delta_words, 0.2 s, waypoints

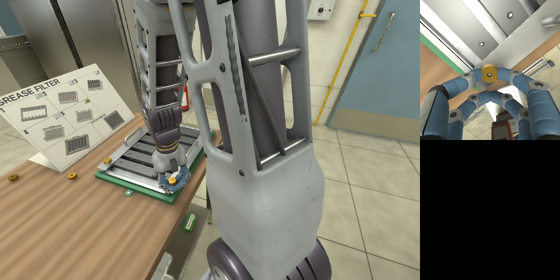R -113 478 386, 0 100 -1, 88 0 47, 19, tips 19 -18 146, 18 17 146, -18 5 142, -18 -5 142. Base. Camera 535, 0 62 79, 100 0 0

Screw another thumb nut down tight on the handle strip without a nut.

R left 3 near 1 cw 11 close 15t500534480i500452466m500467475r500534474 B500500500
